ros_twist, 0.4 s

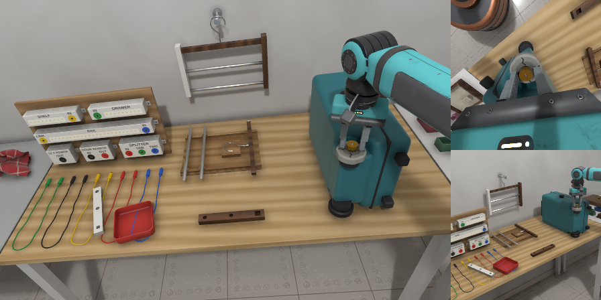R 600 -58 1044, 0 0 -100, 70 72 0, 33. Camera 160 393 1570, 72 -22 -66, -39 -91 -12

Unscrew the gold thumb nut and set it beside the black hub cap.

twist: {linear: {x: 0.000, y: 0.000, z: 0.000}, angular: {x: 0.01, y: 0.01, z: -1.95}}
gripper: {position: 0.033}
